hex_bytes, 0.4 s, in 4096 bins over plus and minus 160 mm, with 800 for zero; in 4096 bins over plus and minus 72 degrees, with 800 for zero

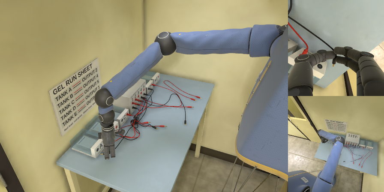R -205 959 883, -5 100 -1, 18 0 -98, 0, tips 0 -13 159, 15 3 157, -15 10 160. Base. Camera 1016, -1 55 83, 100 2 0

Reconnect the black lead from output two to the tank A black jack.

78378A85B82E7C3A6AFF38008008008008008008008008008007FE7FF
